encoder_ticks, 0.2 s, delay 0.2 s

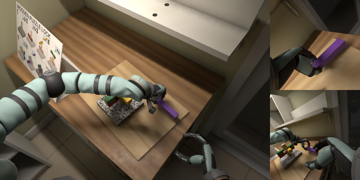R joints 25 44 -14 118 90 -54 60, 479 -107 911, -13 88 -46, 99 16 3, 45, tips 13 10 104, 18 68 105, 4 69 105. L joints 67 37 -59 87 58 -80 81, 614 87 794, 0 0 -100, -99 12 0, 19, tips 13 -24 104, 17 -55 105, 3 -55 105. Torso joints 191. Base. Camera 270 -147 1507, 38 40 -84, 66 -75 -6
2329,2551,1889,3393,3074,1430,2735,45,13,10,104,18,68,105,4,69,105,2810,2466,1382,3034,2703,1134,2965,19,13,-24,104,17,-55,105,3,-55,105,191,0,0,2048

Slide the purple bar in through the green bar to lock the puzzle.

2329,2551,1889,3393,3074,1430,2735,46,13,10,104,18,68,105,4,69,105,2820,2473,1391,3047,2725,1112,2970,4,14,-39,100,17,-45,102,3,-49,103,191,0,0,2048
